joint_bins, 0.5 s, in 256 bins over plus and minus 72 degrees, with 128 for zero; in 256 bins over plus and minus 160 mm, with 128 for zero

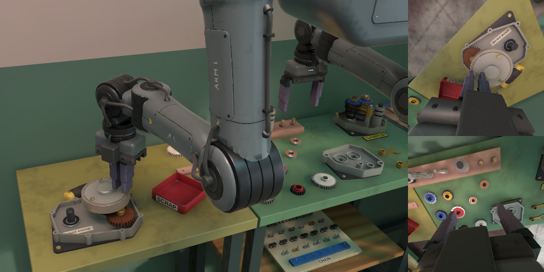R joints 0 -2 -1 101 -9 -101 10, 429 -220 156, 0 0 -100, 0 -100 0, 94. L joints -20 -2 7 110 28 -90 95, 301 317 103, 0 0 -100, 78 63 0, 14. Torso joints 646. Base. Camera -480 511 682, 78 -38 -50, -41 -91 5

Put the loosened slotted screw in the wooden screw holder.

128 128 128 128 128 128 128 255 128 122 141 129 84 128 55 37 128 128 128 128
